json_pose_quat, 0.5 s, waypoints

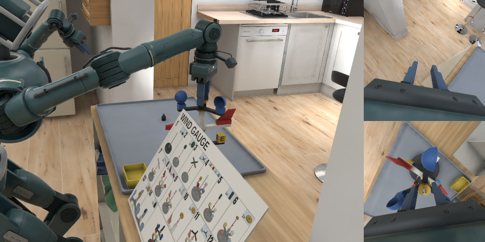R 602 -271 1055, -1 0 -100, -64 -77 1, 37. L 312 448 1048, 55 38 -74, 57 -82 0, 35. Base. Camera 193 -1227 1450, 31 86 -41, 95 -32 4
{"right": {"position": [0.602, -0.271, 1.055], "rotation": [0.002, 0.940, -0.342, -0.002], "gripper": 0.037}, "left": {"position": [0.312, 0.448, 1.048], "rotation": [0.107, -0.891, -0.279, -0.342], "gripper": 0.035}, "base": [0.000, 0.000, 0.000]}

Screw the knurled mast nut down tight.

{"right": {"position": [0.603, -0.271, 1.055], "rotation": [0.002, 0.999, 0.031, -0.003], "gripper": 0.021}, "left": {"position": [0.311, 0.448, 1.048]}}
